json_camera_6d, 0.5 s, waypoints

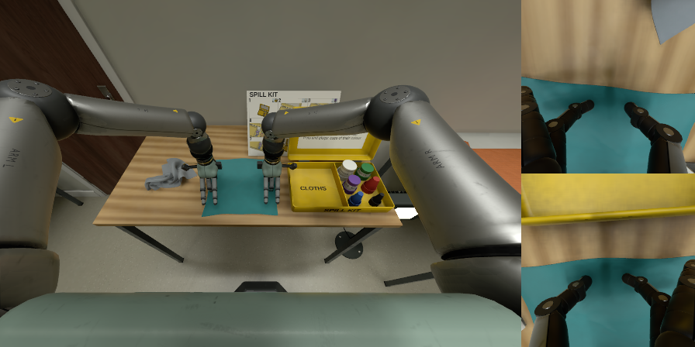R 43 39 765, 0 62 79, 1 79 -62, 44, tips 0 -33 146, 23 103 129, 0 28 147, -23 103 129. L -204 42 757, 0 62 79, -2 -79 62, 44, tips 0 33 145, 23 -103 129, 0 -28 147, -23 -103 129. Base. Head 0 52. Camera 649, 0 -61 -79
{"right": {"position": [0.043, 0.039, 0.765], "rotation": [1.000, -0.004, 0.008, 0.008, 0.786, -0.618], "gripper": 0.044, "thumb": [0.000, -0.033, 0.146], "index": [0.023, 0.103, 0.129], "middle": [0.000, 0.028, 0.147], "ring": [-0.023, 0.103, 0.129]}, "left": {"position": [-0.204, 0.042, 0.757], "rotation": [-1.000, 0.016, -0.014, -0.021, -0.785, 0.619], "gripper": 0.044, "thumb": [0.000, 0.033, 0.145], "index": [0.023, -0.103, 0.129], "middle": [0.000, -0.028, 0.147], "ring": [-0.023, -0.103, 0.129]}, "base": [0.000, 0.000, 0.000], "head": [0.002, 0.906]}

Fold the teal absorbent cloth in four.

{"right": {"position": [0.043, 0.039, 0.764], "rotation": [1.000, -0.004, 0.008, 0.008, 0.786, -0.618], "gripper": 0.038, "thumb": [0.000, -0.028, 0.145], "index": [0.023, 0.102, 0.129], "middle": [0.000, 0.027, 0.147], "ring": [-0.023, 0.103, 0.129]}, "left": {"position": [-0.204, 0.042, 0.756], "rotation": [-1.000, 0.016, -0.014, -0.021, -0.785, 0.619], "gripper": 0.038, "thumb": [0.000, 0.028, 0.145], "index": [0.023, -0.103, 0.128], "middle": [0.000, -0.027, 0.147], "ring": [-0.023, -0.102, 0.129]}, "base": [0.000, 0.000, 0.000], "head": [0.002, 0.906]}
